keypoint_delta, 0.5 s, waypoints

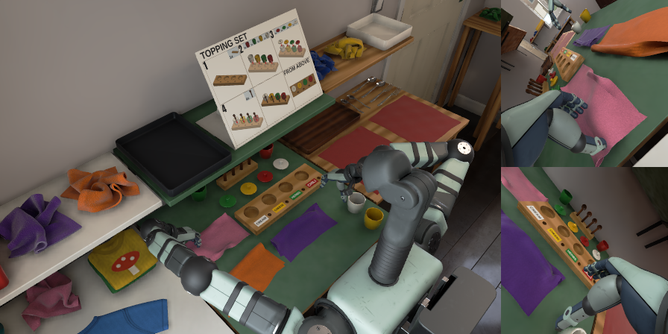R 275 1045 981, 0 100 0, -68 0 74, 81, tips 13 -11 103, 18 87 105, 3 90 106, -10 91 103. L -215 1135 807, 0 100 0, -74 0 -67, 57, tips 12 -4 104, 18 -74 105, 3 -74 105, -11 -75 102. Base. Camera 1165, -1 69 73, 100 1 0

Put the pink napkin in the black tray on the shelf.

R506500502498499504504499497t500500501i500501500m500499500r500500500 L500517500496500498503500504t500499500i500501500m500501500r500501500
